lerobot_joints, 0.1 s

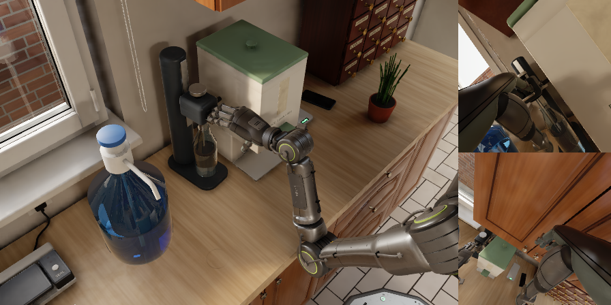R joints 147 17 6 15 -113 17, 590 -44 1752, 0 0 -100, 100 0 0, 114, tips 18 -13 147, 25 124 148, 5 125 149, -15 125 145, -33 123 122. L joints 31 2 125 -13 -78 10, 720 225 1148, 65 7 -76, -76 -8 -65, 114, tips 18 13 147, 25 -124 148, 5 -126 149, -15 -125 144, -33 -123 122. Torso joints 795. Camera 57 865 2015, 50 -48 -72, -69 -72 -1
{"right_j1.pos": 146.6, "right_j2.pos": 17.1, "right_j3.pos": 5.8, "right_j4.pos": 14.8, "right_j5.pos": -113.3, "right_j6.pos": 16.6, "right_grip.pos": 100, "right_thumb_x.pos": 17.7, "right_thumb_y.pos": -12.7, "right_thumb_z.pos": 147.0, "right_index_x.pos": 25.1, "right_index_y.pos": 124.1, "right_index_z.pos": 148.4, "right_middle_x.pos": 4.7, "right_middle_y.pos": 124.6, "right_middle_z.pos": 149.1, "right_ring_x.pos": -14.9, "right_ring_y.pos": 125.1, "right_ring_z.pos": 144.7, "right_little_x.pos": -33.4, "right_little_y.pos": 123.0, "right_little_z.pos": 122.4, "left_j1.pos": 31.0, "left_j2.pos": 2.2, "left_j3.pos": 124.7, "left_j4.pos": -13.0, "left_j5.pos": -78.2, "left_j6.pos": 9.9, "left_grip.pos": 100, "left_thumb_x.pos": 17.7, "left_thumb_y.pos": 12.6, "left_thumb_z.pos": 147.0, "left_index_x.pos": 25.0, "left_index_y.pos": -124.4, "left_index_z.pos": 148.3, "left_middle_x.pos": 4.9, "left_middle_y.pos": -125.6, "left_middle_z.pos": 148.7, "left_ring_x.pos": -15.2, "left_ring_y.pos": -125.1, "left_ring_z.pos": 144.3, "left_little_x.pos": -33.4, "left_little_y.pos": -123.2, "left_little_z.pos": 122.2, "t1.pos": 795.4}

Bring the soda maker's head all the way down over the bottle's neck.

{"right_j1.pos": 146.1, "right_j2.pos": 17.1, "right_j3.pos": 6.9, "right_j4.pos": 14.9, "right_j5.pos": -113.9, "right_j6.pos": 16.8, "right_grip.pos": 100, "right_thumb_x.pos": 17.7, "right_thumb_y.pos": -12.6, "right_thumb_z.pos": 147.0, "right_index_x.pos": 25.1, "right_index_y.pos": 124.1, "right_index_z.pos": 148.4, "right_middle_x.pos": 4.7, "right_middle_y.pos": 124.6, "right_middle_z.pos": 149.1, "right_ring_x.pos": -14.9, "right_ring_y.pos": 125.1, "right_ring_z.pos": 144.7, "right_little_x.pos": -33.4, "right_little_y.pos": 122.9, "right_little_z.pos": 122.4, "left_j1.pos": 27.0, "left_j2.pos": 0.7, "left_j3.pos": 122.9, "left_j4.pos": -13.4, "left_j5.pos": -73.1, "left_j6.pos": 9.5, "left_grip.pos": 100, "left_thumb_x.pos": 17.7, "left_thumb_y.pos": 12.7, "left_thumb_z.pos": 147.2, "left_index_x.pos": 25.0, "left_index_y.pos": -124.4, "left_index_z.pos": 148.7, "left_middle_x.pos": 4.9, "left_middle_y.pos": -124.2, "left_middle_z.pos": 149.3, "left_ring_x.pos": -15.2, "left_ring_y.pos": -124.3, "left_ring_z.pos": 144.7, "left_little_x.pos": -33.4, "left_little_y.pos": -123.0, "left_little_z.pos": 122.5, "t1.pos": 795.3}
